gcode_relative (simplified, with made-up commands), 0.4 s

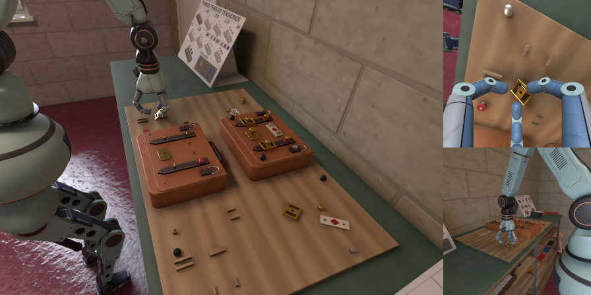R 338 -140 34, 0 0 -100, 90 -44 0, 35, tips 0 -25 133, 23 12 133, -23 12 133. Base. Camera 2 -853 503, 52 58 -63, 76 -65 3

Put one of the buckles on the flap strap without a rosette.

G91 G1 X7.8 Y-4.3 Z-9.2 A0.0 B0.0 C0.0 S19.8
M100 (index) -1.0 0.8 -0.3
M100 (middle) 1.0 0.8 -0.2
